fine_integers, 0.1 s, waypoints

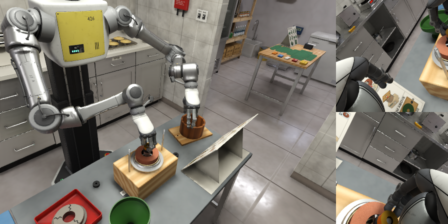R 598 -1 216, 1 2 -100, 97 -23 0, 25, tips 15 30 134, 26 72 135, 7 72 135, -11 47 60. L 618 239 264, 0 -1 -100, -82 57 0, 104, tips 9 10 133, 26 -113 135, 7 -113 135, -11 -43 72. Base. Camera 1096 -488 865, -53 64 -56, 72 68 10
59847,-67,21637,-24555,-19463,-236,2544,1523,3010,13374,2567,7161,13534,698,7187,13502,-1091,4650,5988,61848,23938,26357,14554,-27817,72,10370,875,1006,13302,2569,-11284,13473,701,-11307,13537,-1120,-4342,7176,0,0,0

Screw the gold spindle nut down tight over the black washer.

59728,-12,21661,-24799,-19345,-62,1104,1420,4899,12783,2465,6122,13230,657,6243,13185,-1088,4637,6019,61829,23843,26410,14572,-27872,102,10370,833,1078,13300,2553,-11321,13476,704,-11298,13541,-1122,-4340,7167,-54,47,4
